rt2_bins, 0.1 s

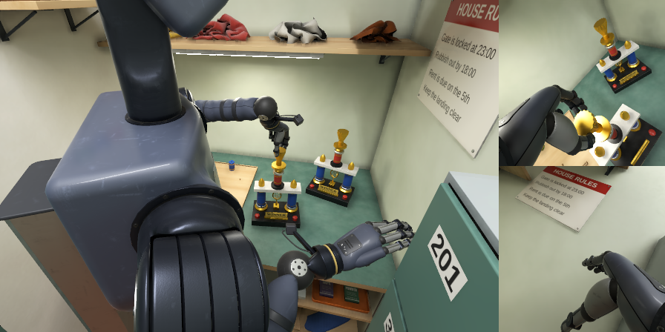R 469 -83 1137, 84 -2 -54, 54 -2 84, 96, tips 15 -12 123, 21 106 124, 4 106 125, -13 107 122, -28 104 102. L 423 403 1124, 0 0 -100, -71 -71 0, 42, tips 15 -18 125, 24 -75 125, 7 -75 125, -10 -40 66, -22 -39 60. Base. Camera 78 -360 1602, 24 80 -55, 96 -29 -1

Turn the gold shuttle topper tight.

0 128 128 128 128 128 128 0 128 128 128 128 128 128 128 128 128 128 128 128 128 128 128 128 128 128 128 128 113 154 128 125 127 128 129 128 128 129 128 128 128 128 128 128 128 128 128 128
